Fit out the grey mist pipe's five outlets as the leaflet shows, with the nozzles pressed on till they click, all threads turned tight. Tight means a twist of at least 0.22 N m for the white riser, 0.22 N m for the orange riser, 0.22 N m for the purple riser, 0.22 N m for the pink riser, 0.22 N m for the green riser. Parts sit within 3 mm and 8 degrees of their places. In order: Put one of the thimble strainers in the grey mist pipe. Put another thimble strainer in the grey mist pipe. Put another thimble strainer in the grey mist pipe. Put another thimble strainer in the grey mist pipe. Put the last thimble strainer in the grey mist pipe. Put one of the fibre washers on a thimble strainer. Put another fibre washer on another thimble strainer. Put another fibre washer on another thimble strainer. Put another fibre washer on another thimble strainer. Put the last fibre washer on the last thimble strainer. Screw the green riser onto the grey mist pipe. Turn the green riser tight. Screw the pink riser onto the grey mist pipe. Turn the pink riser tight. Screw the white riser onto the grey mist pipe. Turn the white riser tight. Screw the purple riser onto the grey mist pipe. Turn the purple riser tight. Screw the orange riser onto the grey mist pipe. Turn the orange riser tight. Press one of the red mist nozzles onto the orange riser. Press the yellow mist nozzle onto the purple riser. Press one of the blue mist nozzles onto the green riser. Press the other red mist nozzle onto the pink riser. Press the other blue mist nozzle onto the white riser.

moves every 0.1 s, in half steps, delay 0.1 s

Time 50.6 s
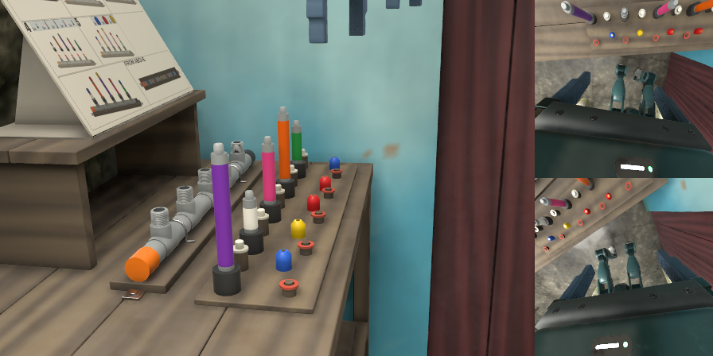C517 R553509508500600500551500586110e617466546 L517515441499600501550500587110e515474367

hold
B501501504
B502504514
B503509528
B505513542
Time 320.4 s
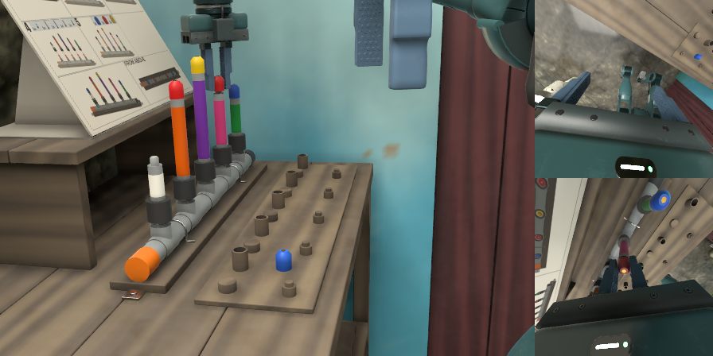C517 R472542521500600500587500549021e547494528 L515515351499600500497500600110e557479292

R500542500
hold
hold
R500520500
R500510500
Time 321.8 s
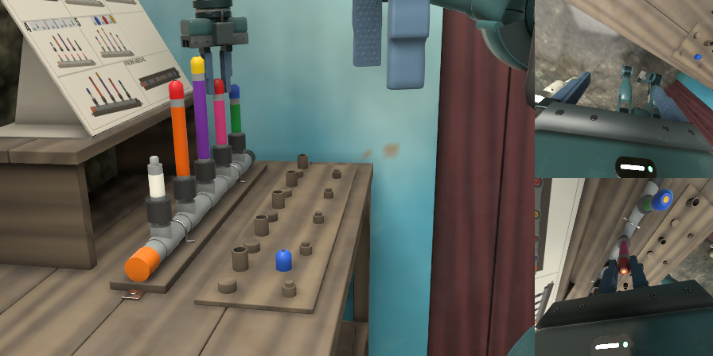C517 R472544521500600500587500549027e547495528 L515515351499600500497500600110e557479292

hold
hold
hold
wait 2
R500478500
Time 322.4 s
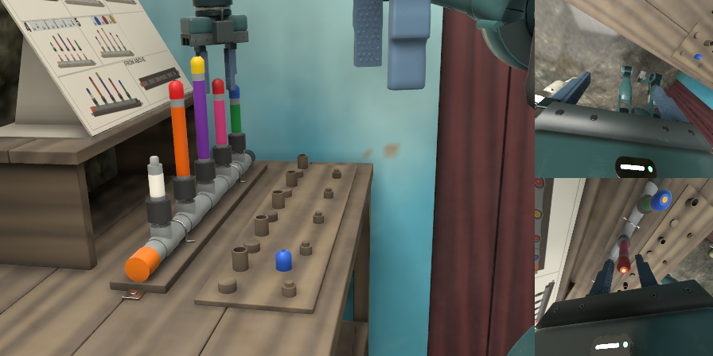C517 R472543521501600500587499549040e546494528 L515515351499600500497500600110e557479292

R501454498
R506448490
R511458479
R522474455
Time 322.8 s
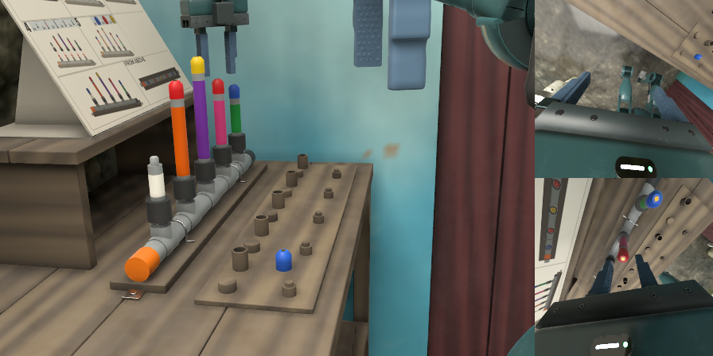C517 R473535519501600500587499549040e546492527 L515515351499600500497500600110e557479292

R534492432e519490510
R541510416e517494510
R540526412
R530542414
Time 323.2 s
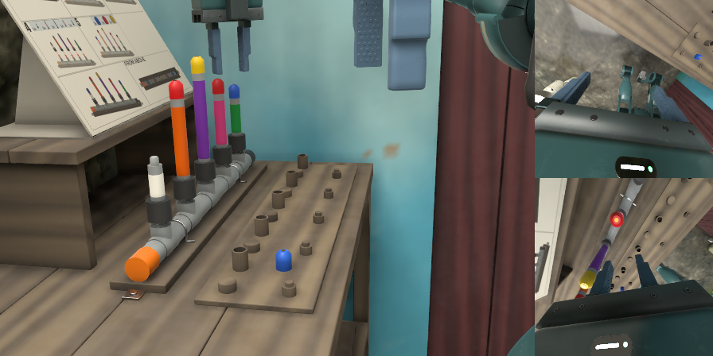C517 R481534504500600501587499549040e550490529 L515515351499600500497500600110e557479292

R521554418
R519560419
R518560417
R518558417e472504480
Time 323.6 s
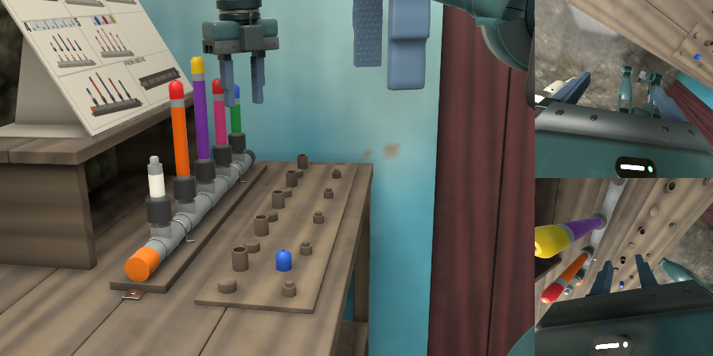C517 R485544488501600501587499549040e548492528 L515515351499600500497500600110e557479292

R518556417e472502478
R520556417e464506470
R521556418
R521556418
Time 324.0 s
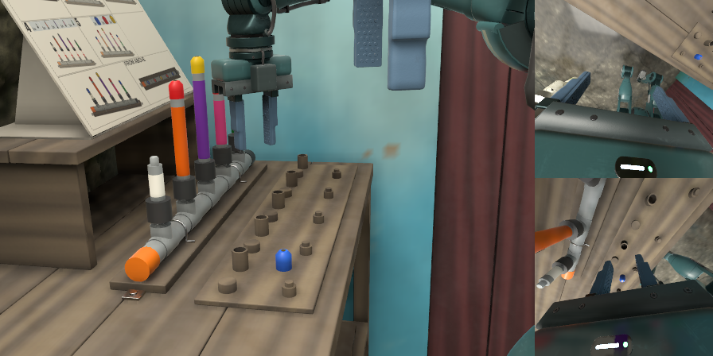C517 R490558467501600501587499549040e541493523 L515515351499600500497500600110e557479292

R521556418
R523558418
R521558420
R520556423
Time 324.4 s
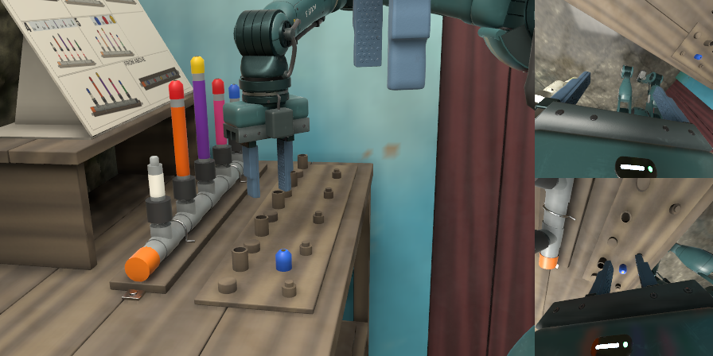C517 R494570451501600501587499549040e531497514 L515515351499600500497500600110e557479292

R517554430e464516447
R511544452
R506530476
R502516491
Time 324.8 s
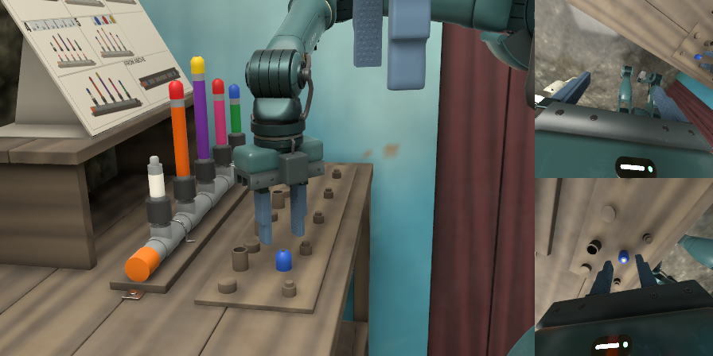C517 R498582436501600501587499549040e524501503 L515515351499600500497500600110e557479292

R500506498
hold
hold
hold
R500520500
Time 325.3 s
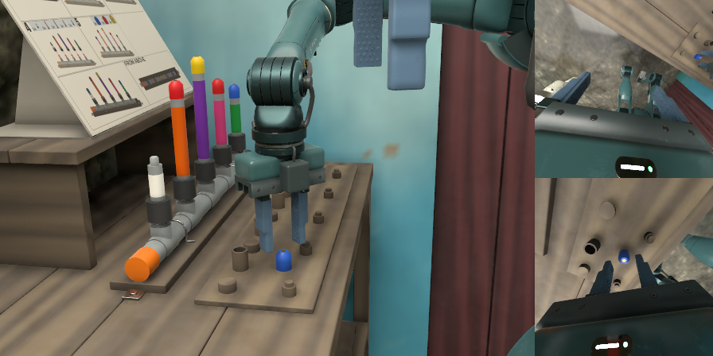C517 R498583436500600500587499549040e523502502 L515515351499600500497500600110e557479292

R500538500
R500538500
R500526500
R500514500
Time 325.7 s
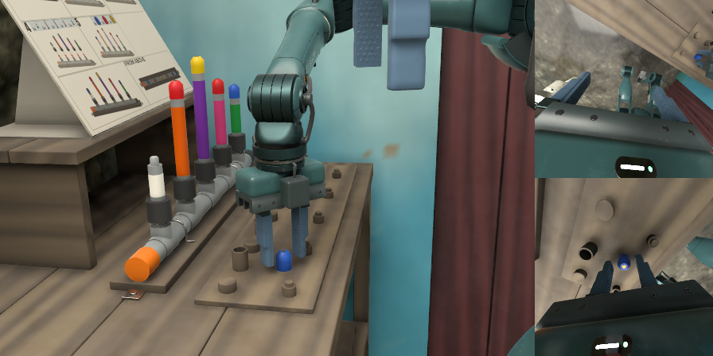C517 R498589436501600500587499549040e522506501 L515515351499600500497500600110e557479292

hold
hold
R500500500500500500460
hold
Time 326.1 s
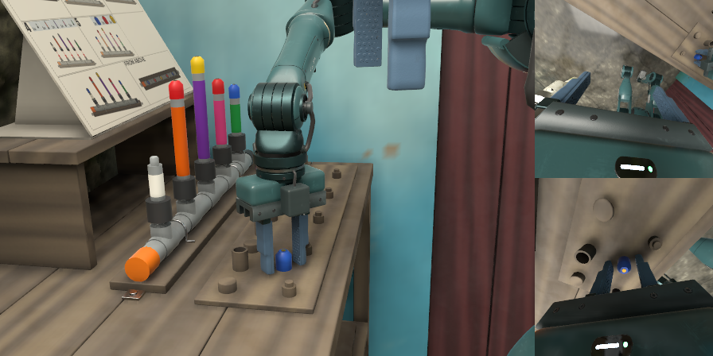C517 R498591436500600500587499549040e522507500 L515515351499600500497500600110e557479292

hold
hold
hold
hold
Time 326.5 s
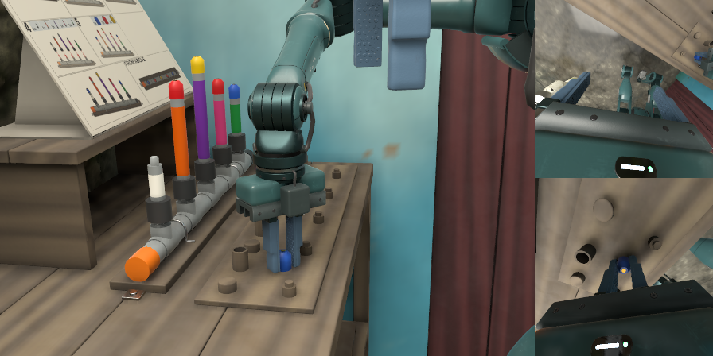C517 R498591436500600500587499549021e522507500 L515515351499600500497500600110e557479292

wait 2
R499478502
R493456504
R477436506
R461424510
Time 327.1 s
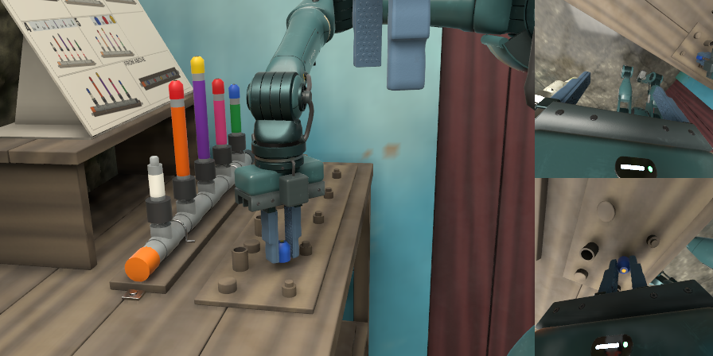C517 R498586436500600500587500549021e523504501 L515515351499600500497500600110e557479292

R450420515
R444422516
R442424517
R440426517e498468484
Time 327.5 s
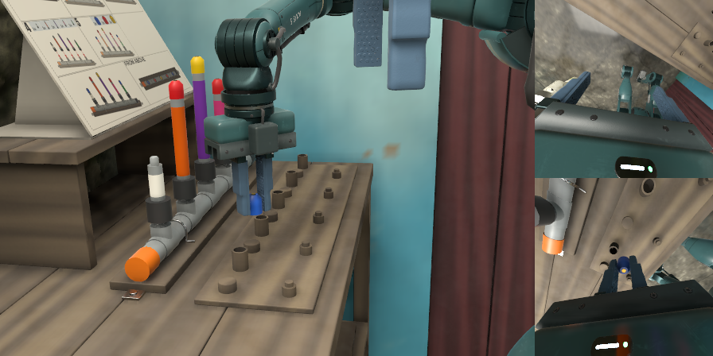C517 R489572438501600500587499549021e524498502 L515515351499600500497500600110e557479292

R438426518
R436430518
R431438519
R428450518
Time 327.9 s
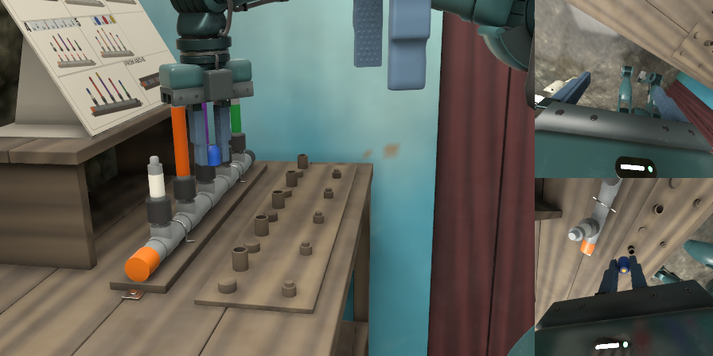C517 R476555442501600500587499549021e523492498 L515515351499600500497500600110e557479292

R431472519
R438496518
R456518513
R473528507
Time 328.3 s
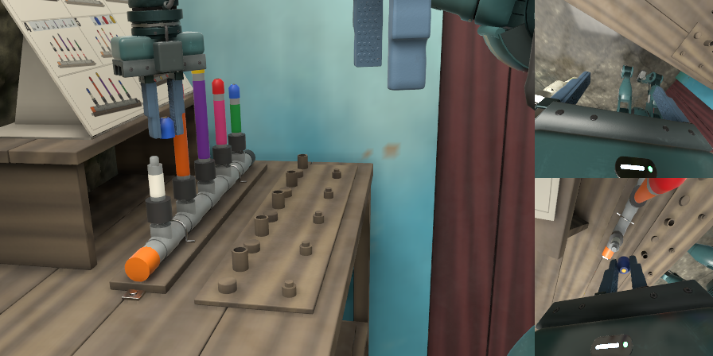C517 R459546447501600500587499549021e520492490 L515515351499600500497500600110e557479292

R486524503
R496514501
R500506500
R500502500
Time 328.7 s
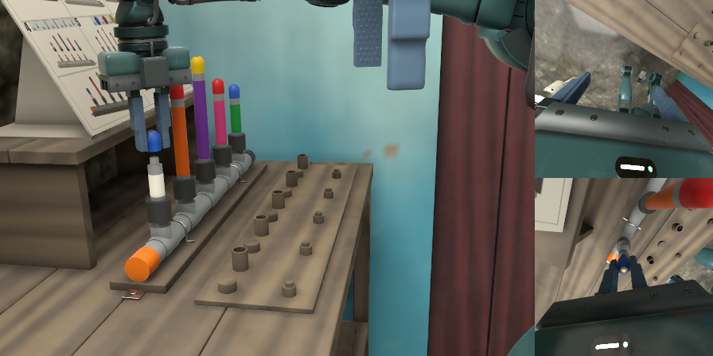C517 R455551448501600500587499549021e519495487 L515515351499600500497500600110e557479292

R500502500
hold
hold
hold
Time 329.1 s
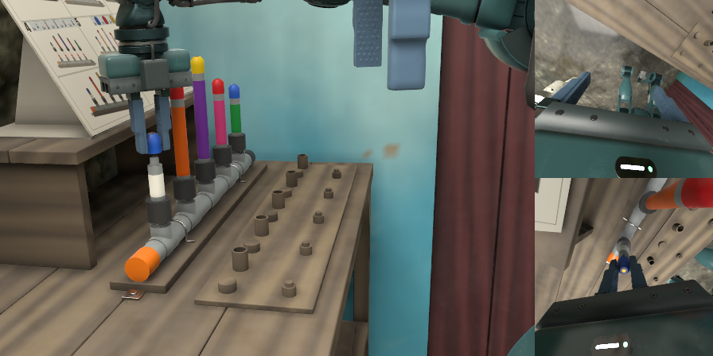C517 R455552448501600500587499549021e519495487 L515515351499600500497500600110e557479292

R500502500
R500506500
R500512500
R500516500
R500524500
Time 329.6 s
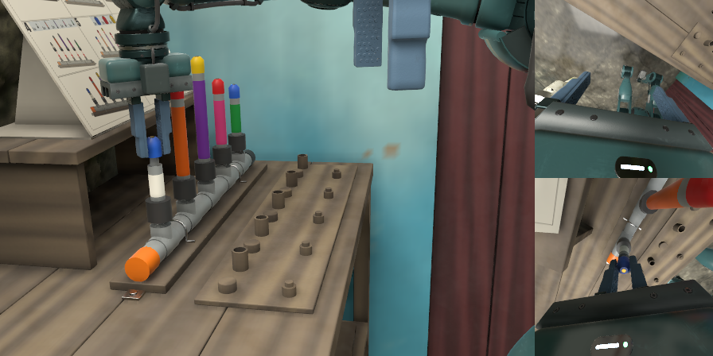C517 R455554448501600500587499549021e519496487 L515515351499600500497500600110e557479292

R500530500
R500536500
R500542500
R500540500
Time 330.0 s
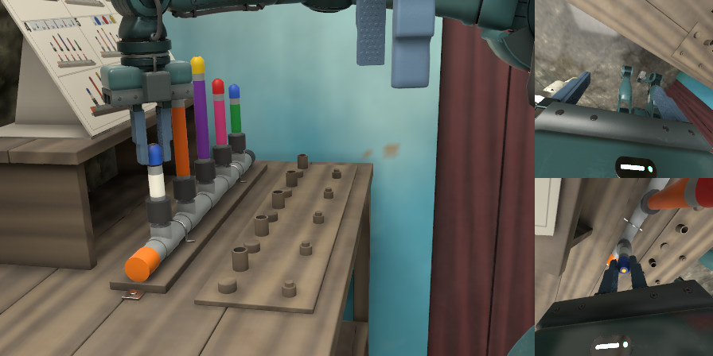C517 R455556448499600500587500549021e518497488 L515515351499600500497500600110e557479292

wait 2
R500522500
R500512500
R500504500
R500498500
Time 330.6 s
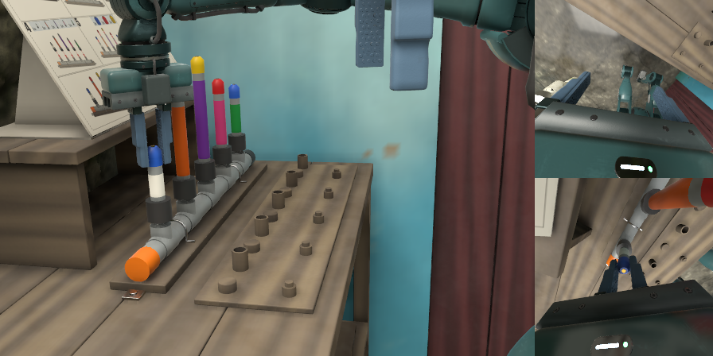C517 R455556448500600500587500549021e518498488 L515515351499600500497500600110e557479292

R500496500
R500494500
hold
hold
R500494500500500500520
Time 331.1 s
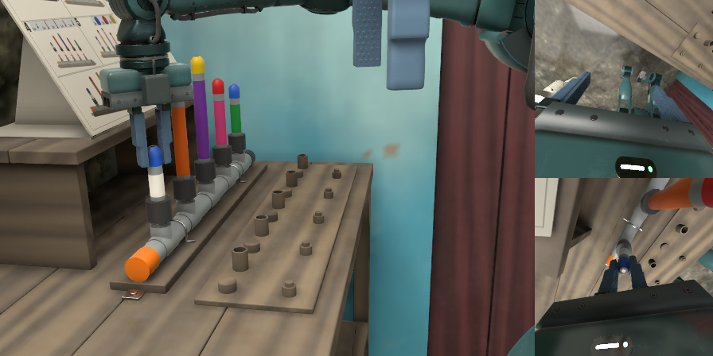C517 R455556448501600500587499549021e518497488 L515515351499600500497500600110e557479292

hold
hold
hold
hold
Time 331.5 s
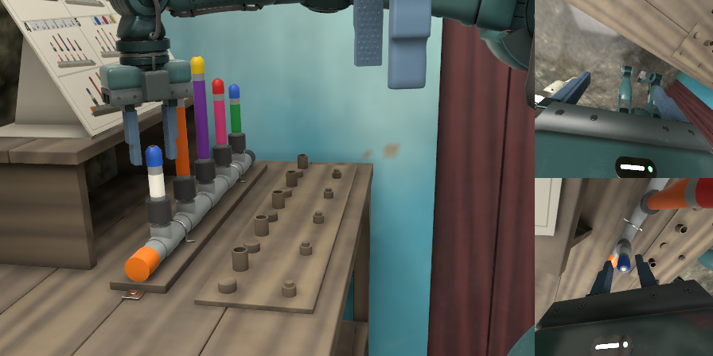C517 R455555448500600500587500549041e518497488 L515515351499600500497500600110e557479292

hold
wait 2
R500488500
R502470500
R504450499
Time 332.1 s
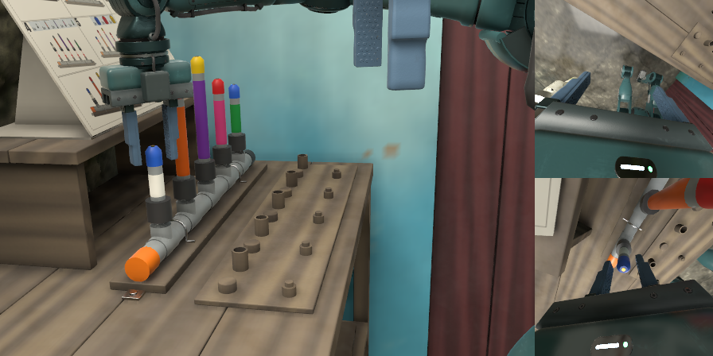C517 R455555448501600500587499549041e518497488 L515515351499600500497500600110e557479292

R510438498
R529436493e514460513
R553444489e520458530
R574458483
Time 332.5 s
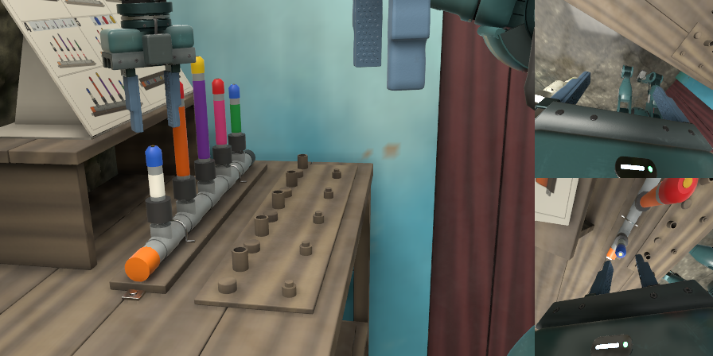C517 R458542447500600500587500549041e520490489 L515515351499600500497500600110e557479292

R586468481
R590480480
R585490479
R574496481
